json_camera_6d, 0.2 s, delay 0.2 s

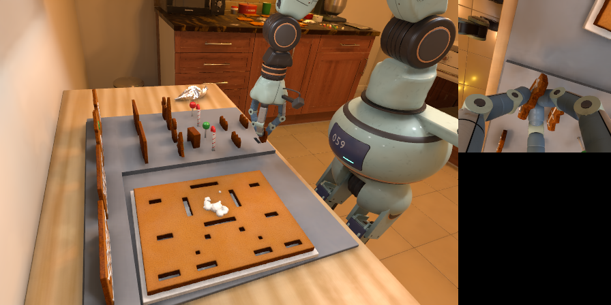R 90 -60 771, -10 84 54, -98 1 -21, 6, tips 0 -13 146, 8 6 144, -7 6 144. Base. Camera 447, 10 -83 -55
{"arm": {"position": [0.090, -0.060, 0.771], "rotation": [0.179, 0.548, -0.817, -0.978, 0.011, -0.207], "gripper": 0.006, "thumb": [0.000, -0.013, 0.146], "index": [0.008, 0.006, 0.144], "middle": [-0.007, 0.006, 0.144]}, "base": [0.000, 0.000, 0.000]}

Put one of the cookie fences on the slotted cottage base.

{"arm": {"position": [0.100, -0.004, 0.684], "rotation": [-0.251, 0.482, -0.839, -0.963, -0.211, 0.167], "gripper": 0.000, "thumb": [0.000, -0.003, 0.142], "index": [0.001, 0.000, 0.140], "middle": [0.000, -0.001, 0.139]}, "base": [0.000, 0.000, 0.000]}
